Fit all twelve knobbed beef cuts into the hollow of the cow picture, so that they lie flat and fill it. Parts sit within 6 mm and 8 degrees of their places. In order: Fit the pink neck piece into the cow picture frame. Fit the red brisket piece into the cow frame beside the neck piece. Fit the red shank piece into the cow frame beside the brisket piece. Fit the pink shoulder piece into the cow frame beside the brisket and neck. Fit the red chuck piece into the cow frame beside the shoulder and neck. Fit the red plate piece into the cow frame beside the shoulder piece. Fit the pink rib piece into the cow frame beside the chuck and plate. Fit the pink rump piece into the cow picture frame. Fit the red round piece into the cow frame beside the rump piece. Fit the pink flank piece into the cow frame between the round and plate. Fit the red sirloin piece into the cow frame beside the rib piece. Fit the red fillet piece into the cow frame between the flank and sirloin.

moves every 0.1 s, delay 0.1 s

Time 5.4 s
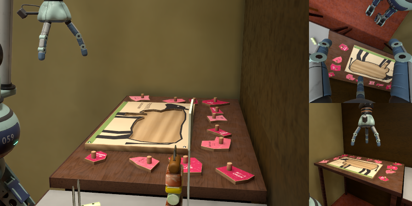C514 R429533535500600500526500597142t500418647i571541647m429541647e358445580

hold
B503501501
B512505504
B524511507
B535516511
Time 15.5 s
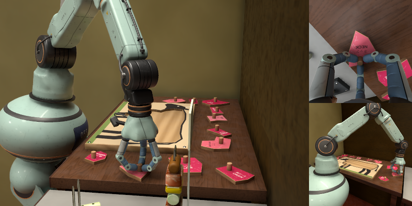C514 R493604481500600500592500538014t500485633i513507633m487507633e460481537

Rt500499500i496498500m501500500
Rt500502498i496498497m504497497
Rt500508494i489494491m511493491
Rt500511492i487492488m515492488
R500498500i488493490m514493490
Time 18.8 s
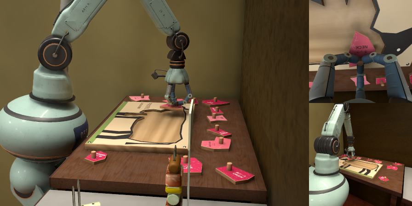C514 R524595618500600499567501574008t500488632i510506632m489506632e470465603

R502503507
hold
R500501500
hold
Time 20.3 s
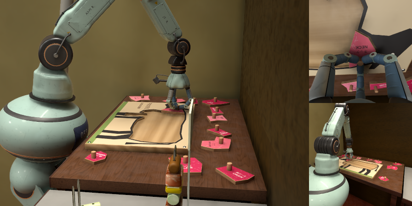C514 R525601624500600500566500575008t500488632i510506632m489506632e474469606

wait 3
Rt500507496i491494493m510494493
Rt500499500i499500500m501500500
Rt500498500i502501500m498501500
Rt500496500i504502500m496502500
Rt500492500i507504500m493504500
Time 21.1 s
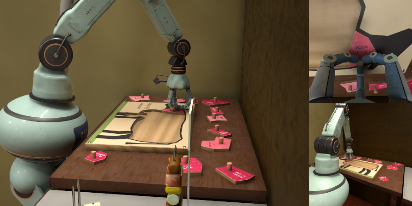C514 R526601625500600500566500575011t500486632i511506632m488507632e474469607

Rt500492500i507504500m493504500
Rt500496501i505503501m496503501
hold
R500498500
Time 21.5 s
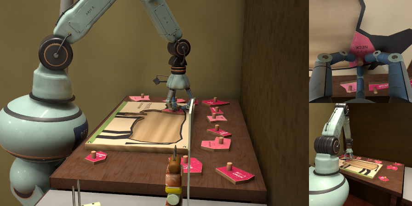C514 R526601625500600500566500575026t500478632i518510632m481510632e474469607

R500495500
R499490498
R497485495
R492483486500501500500
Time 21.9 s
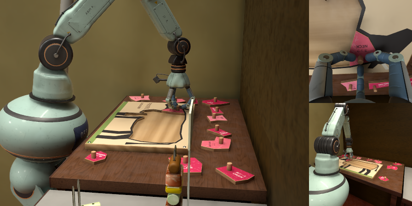C514 R525599624500600500566500575027t500479633i519511633m481511633e473468606

R485483474
R479485462500502500500
R474489453500502501500
R471493448500502501500
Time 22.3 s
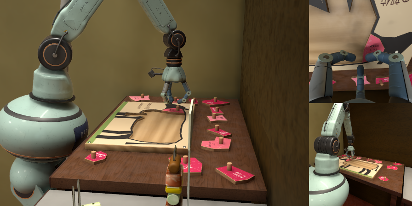C514 R519592613500600500567500574027t500479633i519511633m481511633e465461600

R470497446500502500500
R469500446500503500500
R469501446499503501500
R470500446499502501500
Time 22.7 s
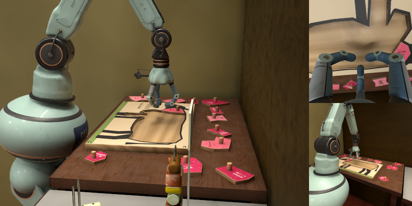C514 R506590590500600501570499572027t500479633i519511633m481511633e456456591

R470500446499502500500
R470500445499503500500
R469501445
R470501445499502501500
